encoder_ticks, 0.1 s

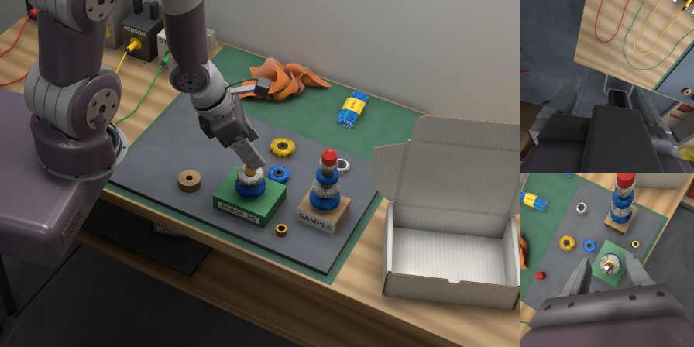R joints 21 10 65 102 -133 27 -4, 331 -369 156, 22 -43 -88, -90 -44 0, 60. L joints 8 26 7 102 0 44 -8, 458 243 317, 0 0 -100, 0 -100 0, 94. Torso joints 832. Base. Camera -748 -676 1229, 68 18 -71, 29 -96 3
2283,2157,2789,3213,532,2353,2002,60,2137,2348,2130,3210,2048,2552,1959,94,832,0,0,2048

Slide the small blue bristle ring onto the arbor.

2264,2193,2646,3282,737,2323,1906,60,2137,2349,2130,3209,2048,2552,1959,94,832,0,0,2048
